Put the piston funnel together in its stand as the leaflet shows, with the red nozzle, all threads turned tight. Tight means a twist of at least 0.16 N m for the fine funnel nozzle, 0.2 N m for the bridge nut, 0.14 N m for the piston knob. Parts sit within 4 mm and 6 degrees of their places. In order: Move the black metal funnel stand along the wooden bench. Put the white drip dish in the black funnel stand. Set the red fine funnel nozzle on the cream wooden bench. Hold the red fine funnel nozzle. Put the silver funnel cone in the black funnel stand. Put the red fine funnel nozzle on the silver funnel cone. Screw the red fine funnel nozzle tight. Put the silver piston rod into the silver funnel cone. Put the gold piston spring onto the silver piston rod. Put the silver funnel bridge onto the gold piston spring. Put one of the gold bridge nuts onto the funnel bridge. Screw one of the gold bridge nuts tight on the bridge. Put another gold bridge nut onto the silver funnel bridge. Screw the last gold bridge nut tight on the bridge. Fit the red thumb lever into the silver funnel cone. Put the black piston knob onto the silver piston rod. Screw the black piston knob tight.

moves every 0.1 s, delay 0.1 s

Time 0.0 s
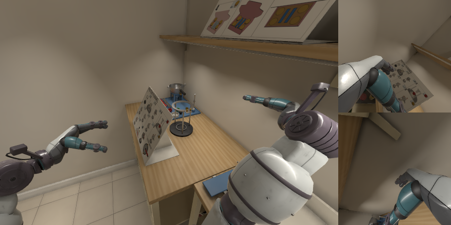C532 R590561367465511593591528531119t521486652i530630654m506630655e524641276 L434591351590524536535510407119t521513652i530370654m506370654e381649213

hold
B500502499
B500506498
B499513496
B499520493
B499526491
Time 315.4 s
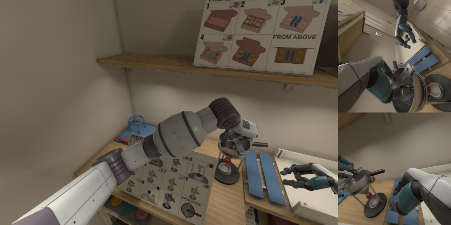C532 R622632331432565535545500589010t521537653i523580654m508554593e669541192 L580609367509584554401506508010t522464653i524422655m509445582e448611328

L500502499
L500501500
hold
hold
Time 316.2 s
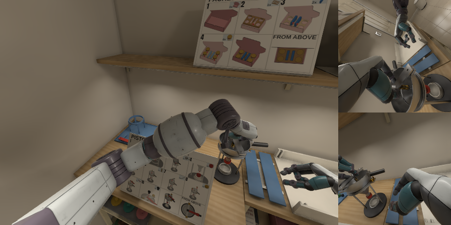C532 R622632331432565535545500589010t521537653i523580654m508554593e669541192 L580610367509584554400506508010t522464653i524422655m509445582e448611327

L500504500
L500504500
L500503500
hold
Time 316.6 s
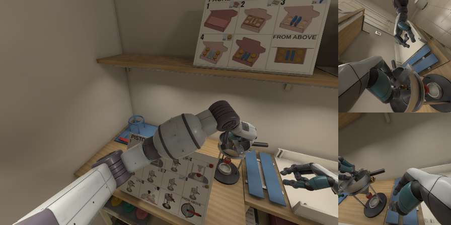C532 R622632331432565535545500589010t521537653i523580654m508554593e669541192 L580612367508584553400506507010t522464653i524422655m509445582e448612327

L500501500
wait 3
Lt500497499i500503499
Lt501500500i500501500
Lt500501500i500499500
hold
Lt500501500i500499500
Lt500501500i500499500
Lt500502500i500498500
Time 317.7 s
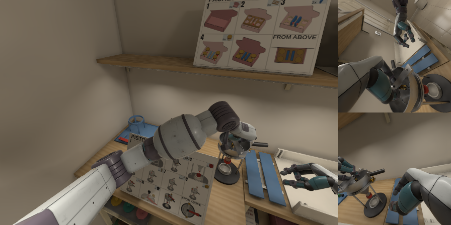C532 R622632331432565535545500589010t521537653i523580654m508554593e669541192 L580612367508584553400506507013t522466653i523420655m509445581e448612326

hold
Li499498500m500500502
Lm500502505
Lm500500503
Lm500502505
Lm500501505
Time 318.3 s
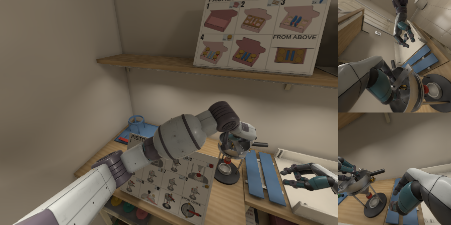C532 R622632331432565535545500589010t521537653i523580654m508554593e669541192 L580612367508584553400506507015t521467653i523417655m509446585e448612327

hold
Lm500500503
L500499500m500499502
L500497500m500499502
L498490502500498500500
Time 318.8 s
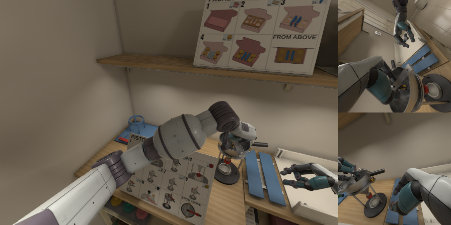C532 R622632331432565535545500589010t521537653i523580654m508554593e669541192 L580612367508584553400506507014t521467653i523417655m509447591e448612327

L494481506499496499500m500499502
L488474512498493499500
L481473518497488499500
L479476520498487499500
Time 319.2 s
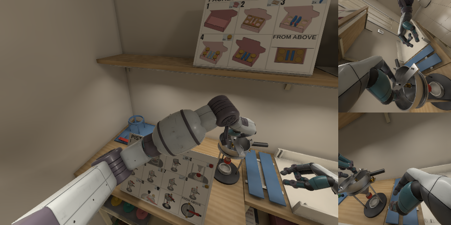C532 R622632331432565535545500589010t521537653i523580654m508554593e669541192 L577606369507585552400507501015t521467653i523417655m509446593e447610328

L483484516498489499500
L489491510499493500500
L496496504
hold
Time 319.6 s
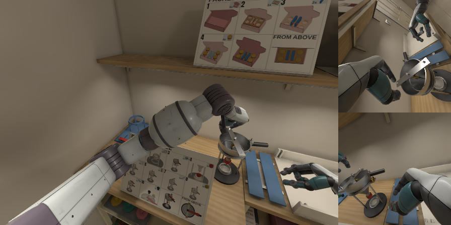C532 R622632331432565535545500589010t521537653i523580654m508554593e669541192 L570598376500587550401508486015t521467653i523417655m509446593e446606330

hold
hold
Le494492504
Le486480510
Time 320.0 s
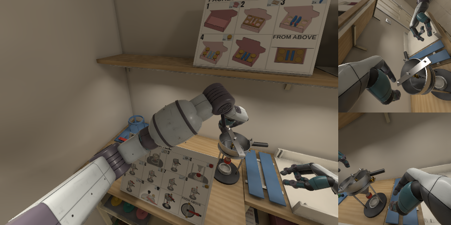C532 R622632331432565535545500589010t521537653i523580654m508554593e669541192 L570598376499586550401508486015t521467653i523417655m509446593e446606330

Le481469514
Le480466514
Le481464513
Le482464512
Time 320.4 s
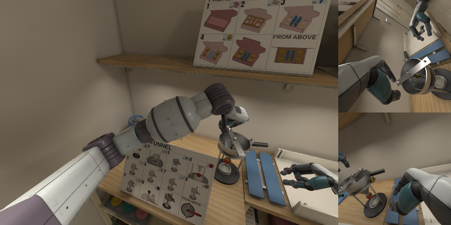C532 R622632331432565535545500589010t521537653i523580654m508554593e669541192 L570598376499586551401508486015t521467653i523417655m509446593e440595335

Le484463511
Le486462510
Le488461509
Le489461507
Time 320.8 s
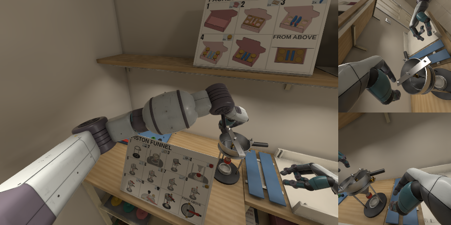C532 R622632331432565535545500589010t521537653i523580654m508554593e669541192 L570598376499586551401507486015t521467653i523417655m509446593e434580340

Le491461506
Le492460505
Le494461504
Le495464502
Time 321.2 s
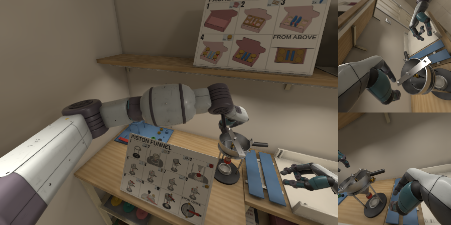C532 R622632331432565535545500589010t521537653i523580654m508554593e669541192 L570598376499586551401508486015t521467653i523417655m509446593e431564342

hold
hold
hold
hold
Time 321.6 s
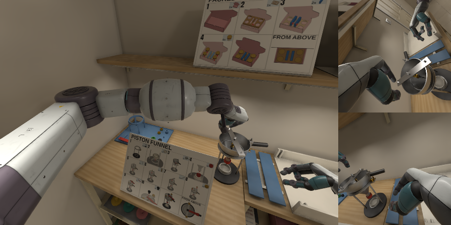C532 R622633331432565535545500589010t521537653i523580654m508554593e669541193 L570598376499586551401508486015t521467653i523417655m509446593e430555343

L500499500
Le499496500
Le499483501
Le499469500
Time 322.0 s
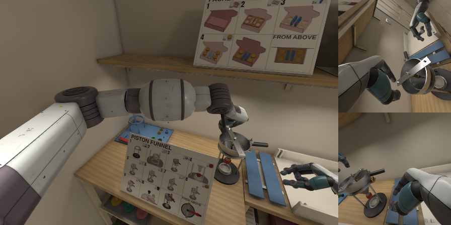C532 R622633331432565535545500589010t521537653i523580654m508554593e669541192 L570598376500586550401508486015t521467653i523417655m509446593e430554343

Le501461499
Le502459498
Le504460497
Le505460496
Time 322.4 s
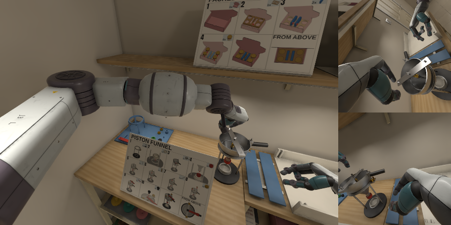C532 R622632331432565535545500589010t521537653i523580654m508554593e669541192 L570598376499586551401508486015t521467653i523417655m509446593e430540343

Le506459494
Le508461494
L500499500e510463493
Le511462491
